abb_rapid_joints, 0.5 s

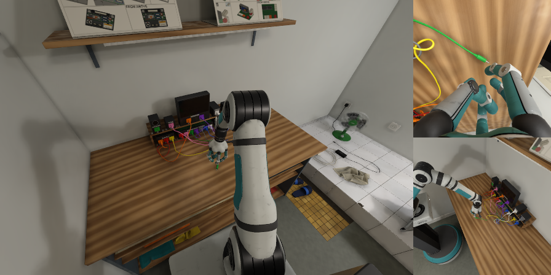R joints 19 38 100 7 49 -147, 559 -152 84, -8 12 -99, -54 83 14, 35, tips 0 28 100, 21 -7 147, 14 20 147, -14 20 147, -22 -7 147. Torso joints 683. Base. Camera 19 152 835, 67 -30 -68, -41 -91 0
MoveAbsJ [19.5,37.6,100.0,6.8,49.0,-147.2], vmax, fine, tool0;
g_MoveTo 35.4;
Set_thumb [0.0,28.0,100.0];
Set_index [21.1,-6.9,146.8];
Set_middle [14.5,20.2,147.0];
Set_ring [-14.2,19.7,146.6];
Set_little [-21.7,-6.5,146.8];
Set_torso [683.0];
Set_base [0.0,0.0,0.0];

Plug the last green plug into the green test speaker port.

MoveAbsJ [20.0,42.0,98.3,2.4,45.5,-162.5], vmax, fine, tool0;
g_MoveTo 35.2;
Set_index [20.6,-6.6,146.6];
Set_middle [14.2,19.9,146.9];
Set_ring [-14.3,19.8,146.5];
Set_little [-21.6,-6.4,146.9];
Set_base [0.0,-0.1,0.0];
